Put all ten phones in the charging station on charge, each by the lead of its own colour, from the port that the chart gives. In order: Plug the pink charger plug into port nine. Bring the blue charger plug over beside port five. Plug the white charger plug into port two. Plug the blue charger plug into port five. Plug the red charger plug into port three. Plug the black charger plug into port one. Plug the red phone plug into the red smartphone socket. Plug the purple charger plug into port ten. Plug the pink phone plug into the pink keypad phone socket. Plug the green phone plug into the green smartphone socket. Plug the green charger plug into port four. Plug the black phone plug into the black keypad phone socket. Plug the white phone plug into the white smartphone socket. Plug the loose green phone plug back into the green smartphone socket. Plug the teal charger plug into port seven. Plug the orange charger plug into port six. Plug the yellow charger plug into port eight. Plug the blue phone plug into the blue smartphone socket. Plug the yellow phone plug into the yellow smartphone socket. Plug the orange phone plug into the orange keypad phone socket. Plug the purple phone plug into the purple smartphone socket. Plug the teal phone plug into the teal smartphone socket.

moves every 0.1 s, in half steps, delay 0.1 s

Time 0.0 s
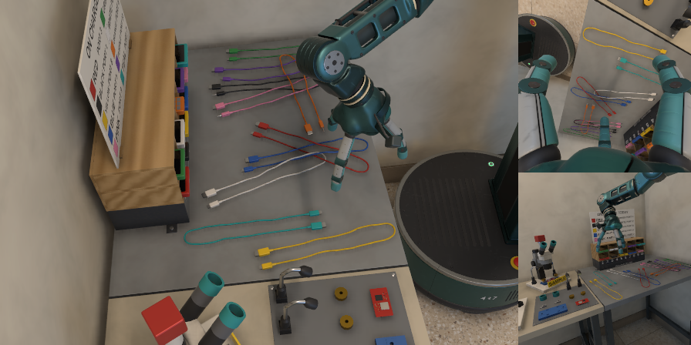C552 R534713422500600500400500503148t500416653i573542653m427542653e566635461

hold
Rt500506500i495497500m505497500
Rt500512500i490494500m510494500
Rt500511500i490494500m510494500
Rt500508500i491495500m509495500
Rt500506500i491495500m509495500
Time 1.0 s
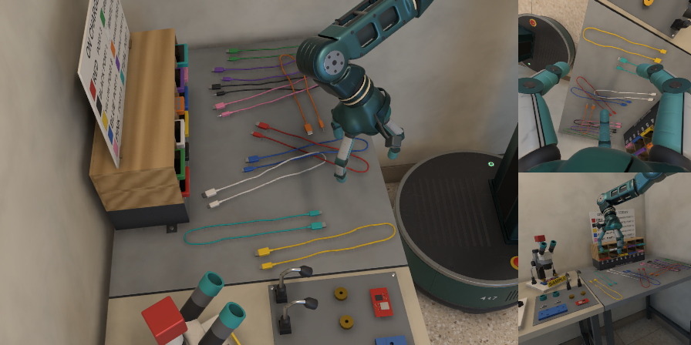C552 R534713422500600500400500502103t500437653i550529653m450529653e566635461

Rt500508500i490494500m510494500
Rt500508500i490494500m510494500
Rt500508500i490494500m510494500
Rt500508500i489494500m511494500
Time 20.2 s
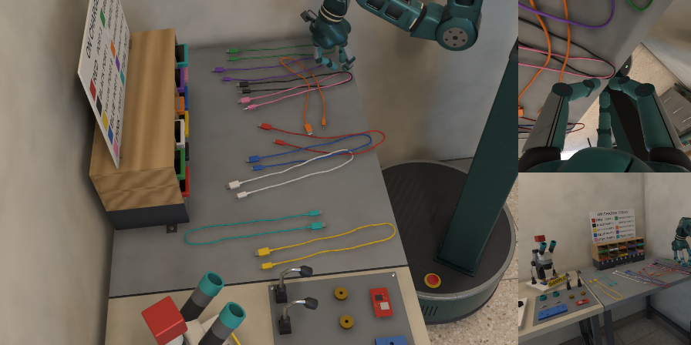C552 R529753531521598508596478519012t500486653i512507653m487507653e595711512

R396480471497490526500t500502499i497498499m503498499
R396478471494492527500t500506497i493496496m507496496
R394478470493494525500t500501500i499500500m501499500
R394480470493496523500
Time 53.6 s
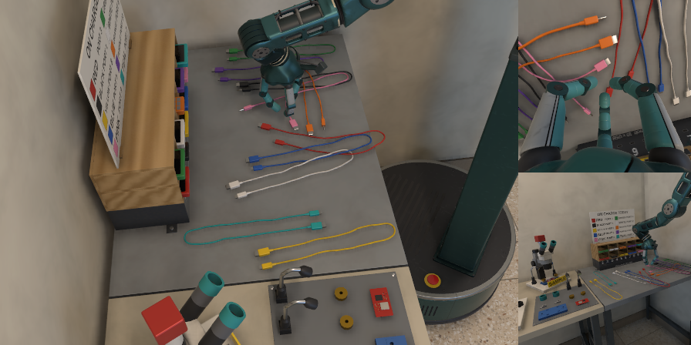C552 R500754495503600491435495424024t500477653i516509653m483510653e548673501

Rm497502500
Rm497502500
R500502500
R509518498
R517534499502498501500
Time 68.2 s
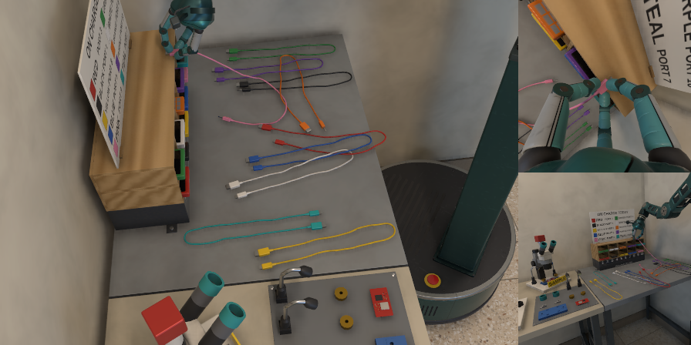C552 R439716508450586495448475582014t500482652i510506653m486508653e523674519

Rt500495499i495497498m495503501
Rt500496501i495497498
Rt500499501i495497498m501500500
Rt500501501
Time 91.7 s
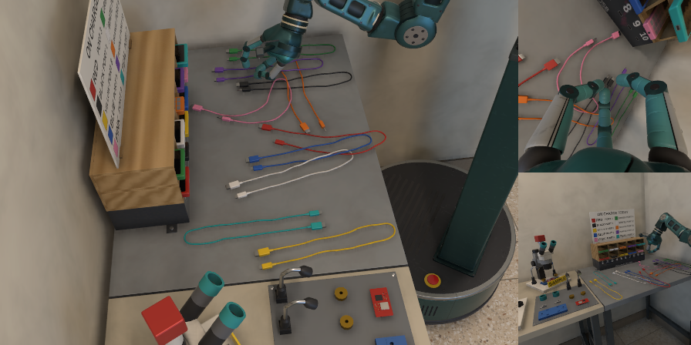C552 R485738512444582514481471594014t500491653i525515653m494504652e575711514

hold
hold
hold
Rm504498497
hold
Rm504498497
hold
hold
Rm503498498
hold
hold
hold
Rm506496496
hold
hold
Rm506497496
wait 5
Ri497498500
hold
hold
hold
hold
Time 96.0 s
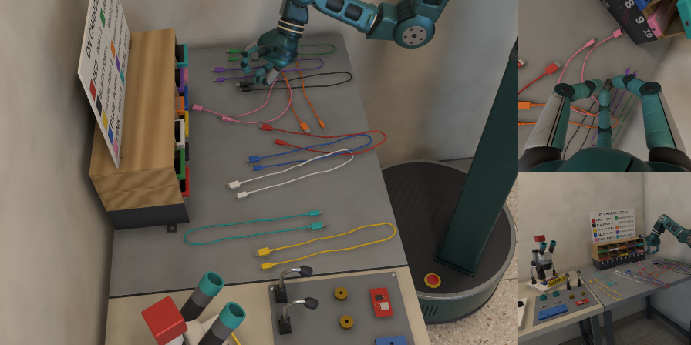C552 R483743510450584518490473596020t500482652i518510653m486508652e571710513

R486518492490558476500m498501500
R488516492489560478500
R490514493489560480500
R489512495489560480500
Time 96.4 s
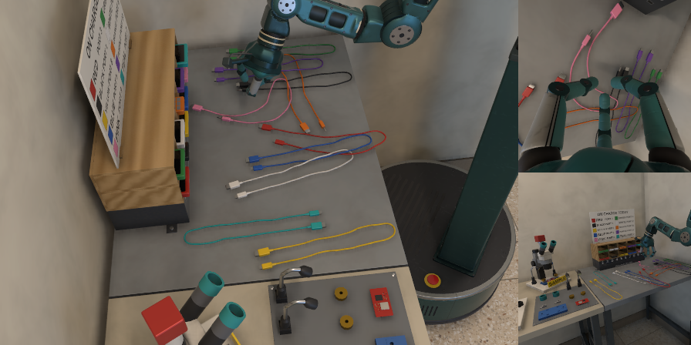C552 R480747509475593528527478594023t500480652i517510652m483510653e562707511

R489514495489562480500
R491514495490562483500
R491514495490562485500
R490514497490562485500
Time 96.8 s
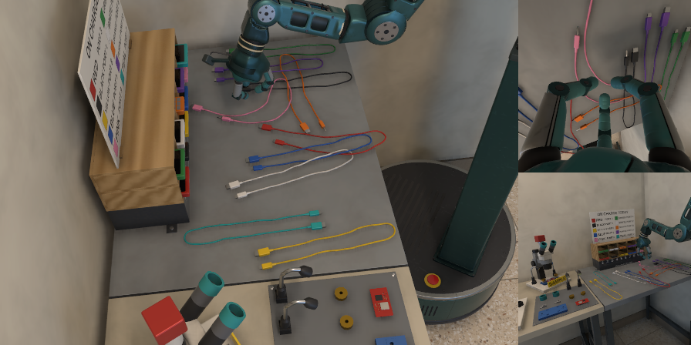C552 R479750508501596527563478575023t500480652i517510652m483510653e553702510

R490516497490562485500
R490520497492560485500
R491526495494548486500
R491530495496534486500
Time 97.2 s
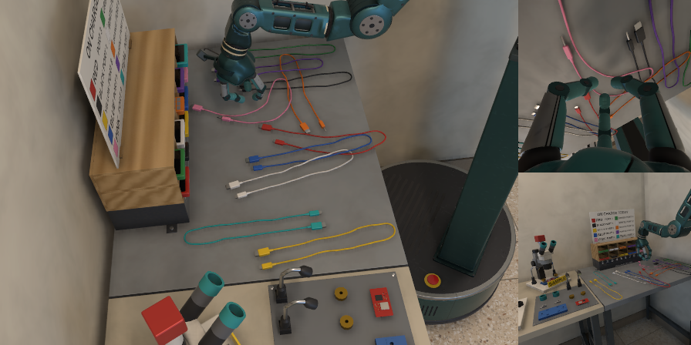C552 R477754507522596515587473542023t500480652i517510652m483510653e544697509

R496522499498518491500
R498508499
hold
hold
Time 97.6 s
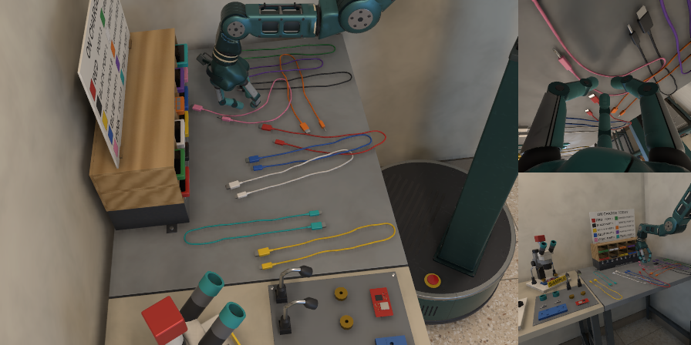C552 R477758506529595511589469532023t500480652i517510652m483510653e541694509

hold
hold
hold
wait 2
R490520499
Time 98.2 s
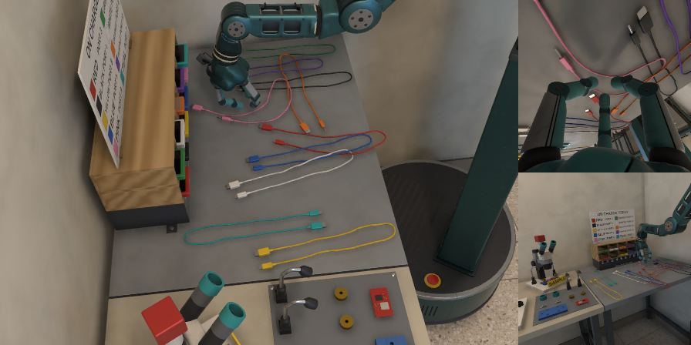C552 R477758506529595511589469533023t500480652i517510652m483510653e542694509

R482540499500498500500
R486538498
R496524499
R510510503
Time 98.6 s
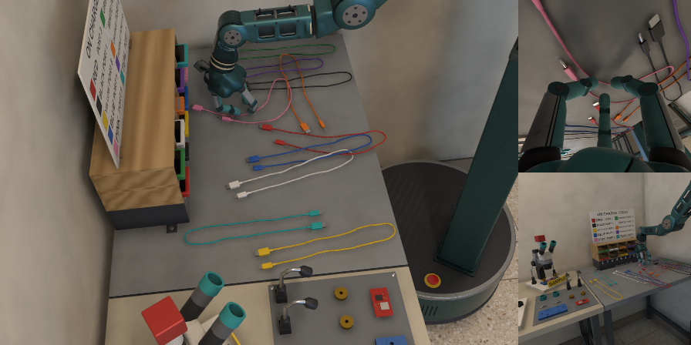C552 R474764506529595511589469533023t500481652i517510652m483510653e538691509

R523504507
R531504507
R531504507t500499501
R531504509
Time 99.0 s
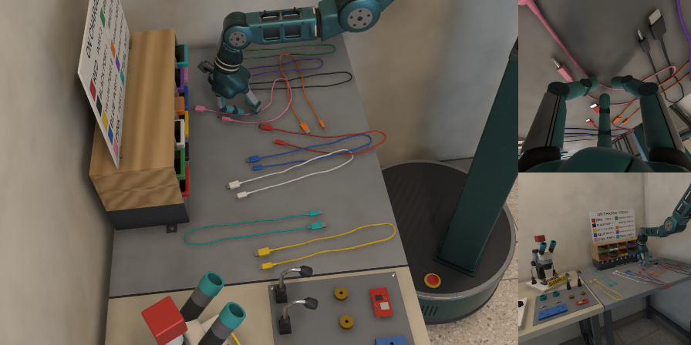C552 R478764507528595511589470534023t500480652i517510652m483510653e543696510

R530504511t500498501
R534504512
R535504510
R535506510
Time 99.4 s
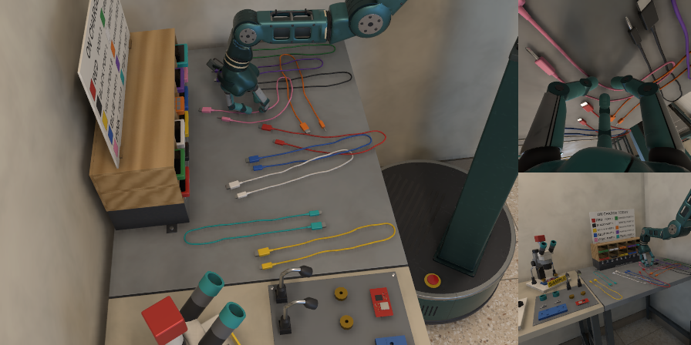C552 R483764509528595511589470533024t500479653i517510652m483510653e550700511

R534506512
R534506512
R534506512
R534506512t500500501
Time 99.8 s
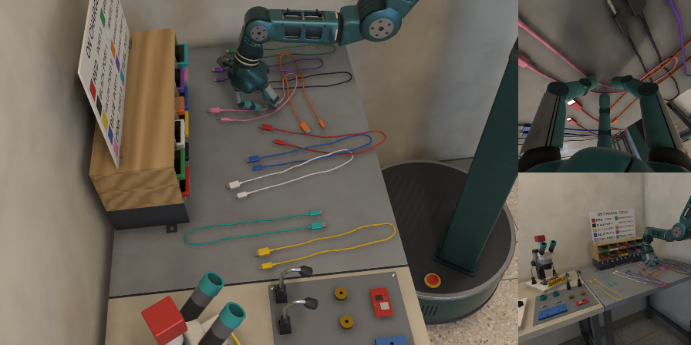C552 R489764510527596511589470534024t500479653i517510652m483510653e556704512

R534506512t500501500
R534506512
R532506511
R517502505
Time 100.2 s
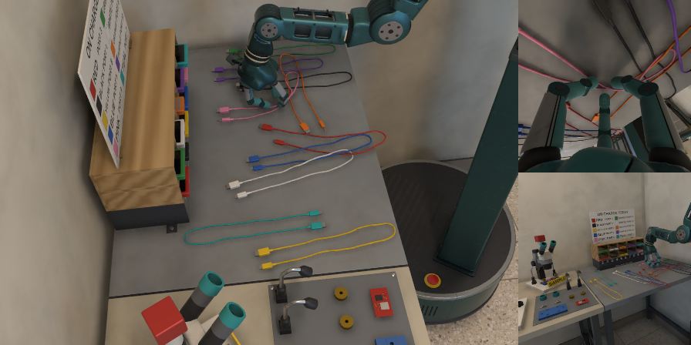C552 R495764513528596511589470534023t500480652i517510652m483510653e561706512

R500498500
R491486495t500499501
R489468495
R492448498
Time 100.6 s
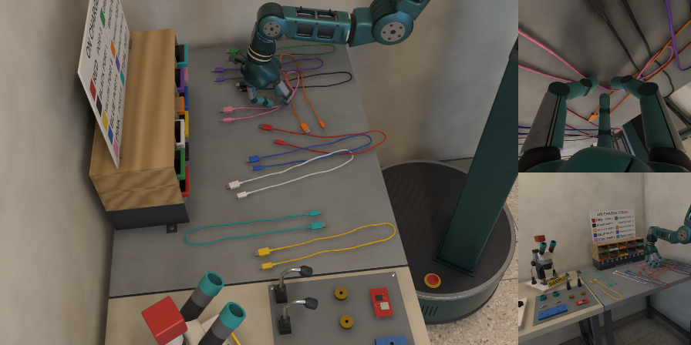C552 R495762512529595511589469533024t500480653i517510652m483510653e560706512

R498436499t500500499
R502456501
R502484501
hold
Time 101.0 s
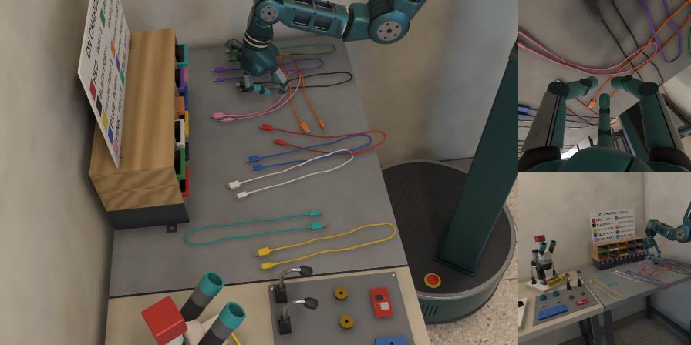C552 R494753512528595511589469533024t500479652i517510652m483510653e558705512

R498500499
hold
hold
hold
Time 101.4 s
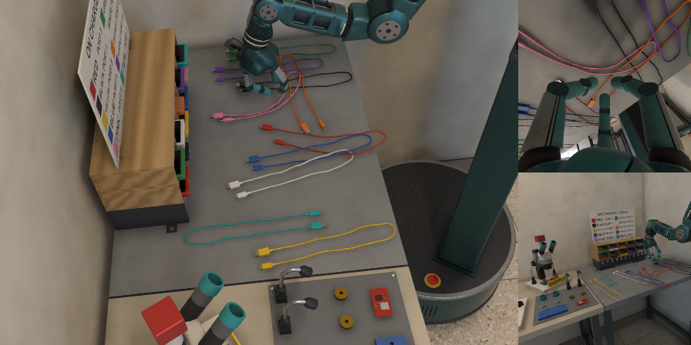C552 R494752512529595511589469533024t500479652i517510652m483510653e558705512

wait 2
R471510492
R442520484
R427522479
R427522479
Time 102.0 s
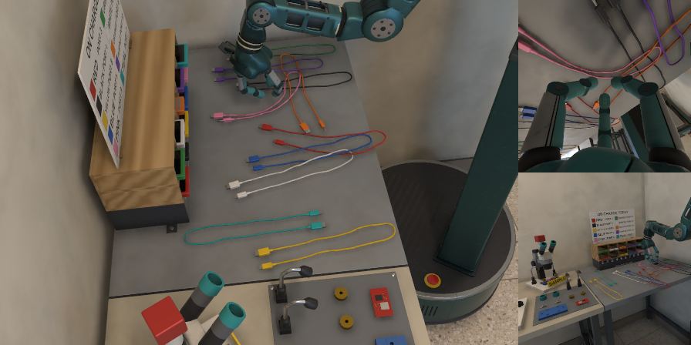C552 R485756510530595511589468533024t500479652i517510652m483510653e549700511

R427522479
R435522482
R458512488
hold
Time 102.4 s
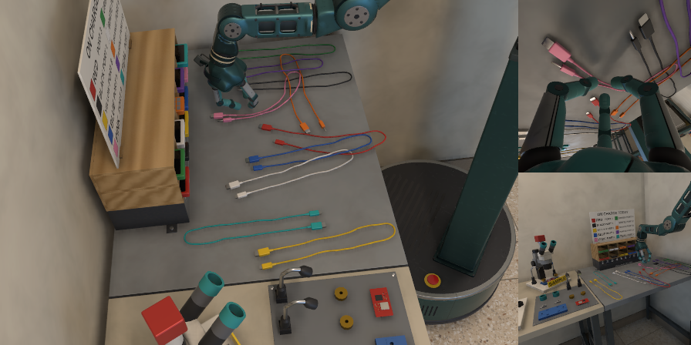C552 R472760506530595511589468533024t500479652i517510652m483510653e535689509

hold
hold
hold
hold
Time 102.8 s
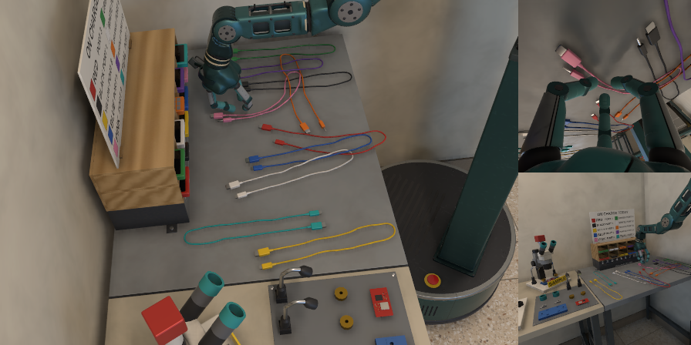C552 R472760506529595511589469533024t500479652i517510652m483510653e536689509

R500516500
R501530498500502500500
R501528498
R500520500
